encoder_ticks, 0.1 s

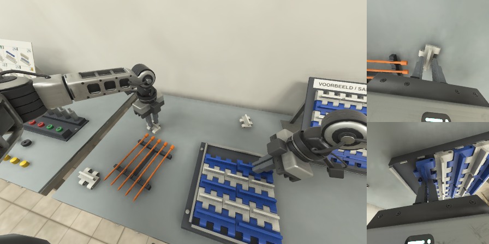R joints 89 66 -104 126 -88 57 -27, 350 -167 70, 4 40 -92, -99 11 1, 5. L joints 79 39 -90 82 -98 83 -75, 509 210 34, 0 0 -100, 88 -48 0, 21. Torso joints 436. Base. Head 10 45. Camera 120 14 452, 70 12 -71, 17 -99 0
3057,2801,869,3484,1042,2697,1745,5,2946,2490,1030,2982,937,2987,1198,21,436,0,0,2048,2159,2559

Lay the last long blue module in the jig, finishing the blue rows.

3049,2798,866,3480,1034,2690,1745,0,2942,2488,1028,2980,934,2982,1197,21,437,0,0,2048,2159,2559
